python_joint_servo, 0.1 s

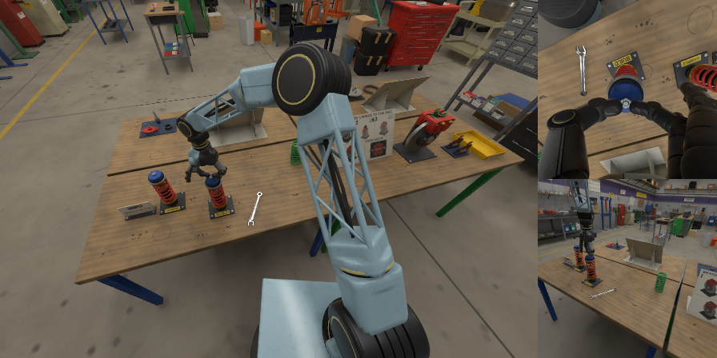R joints -20 44 35 90 -29 55 -21, 599 498 252, 0 0 -100, 9 100 0, 9, tips 0 -20 158, 30 95 176, 0 13 160, -30 95 177. Torso joints 567. Camera 17 207 935, 65 4 -76, 5 -100 0
arm.servo_j([-0.340, 0.771, 0.610, 1.568, -0.501, 0.965, -0.370])
arm.gripper.move(0.009)
arm.move_thumb(0.000, -0.020, 0.158)
arm.move_index(0.030, 0.095, 0.176)
arm.move_middle(0.000, 0.013, 0.160)
arm.move_ring(-0.030, 0.095, 0.177)
torso.move(0.567)

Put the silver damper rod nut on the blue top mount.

arm.servo_j([-0.404, 0.746, 0.506, 1.564, -0.413, 0.941, -0.016])
arm.gripper.move(0.000)
arm.move_thumb(0.000, -0.014, 0.156)
arm.move_index(0.030, 0.096, 0.176)
arm.move_middle(0.000, 0.006, 0.156)
arm.move_ring(-0.030, 0.095, 0.176)
